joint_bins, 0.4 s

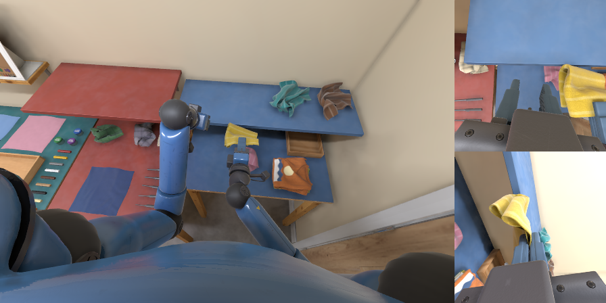R joints -46 -9 115 -64 -52 -29, 504 -4 1155, 99 1 -17, 17 0 99, 6. L joints -8 12 132 0 -108 0, 534 148 1213, 58 -9 -81, -15 -99 0, 34. Torso joints 843. Base. Camera 98 7 1754, 51 6 -86, 11 -99 0

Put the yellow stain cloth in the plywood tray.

143 114 149 157 129 102 10 127 110 143 128 132 127 93 128 128 128 128
